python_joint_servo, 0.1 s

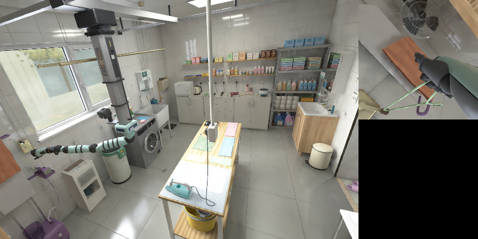R joints -37 81 30 6 -19 -103, 772 507 1277, 99 -8 13, 10 98 -14, 0, tips 59 98 79, 23 56 72, 5 53 76, -12 52 75, -29 49 70. Torso joints 186. Base. Camera -1203 1159 2083, 41 -82 -41, -91 -39 -11
arm.servo_j([-0.650, 1.405, 0.516, 0.099, -0.326, -1.801])
arm.gripper.move(0.000)
arm.move_thumb(0.059, 0.098, 0.079)
arm.move_index(0.023, 0.056, 0.072)
arm.move_middle(0.005, 0.053, 0.076)
arm.move_ring(-0.012, 0.052, 0.075)
arm.move_little(-0.029, 0.049, 0.070)
torso.move(0.186)
base.move(0.000, 0.000, 0.000)

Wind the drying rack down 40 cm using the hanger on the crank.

arm.servo_j([-0.644, 1.480, 0.423, 0.139, -0.334, -1.787])
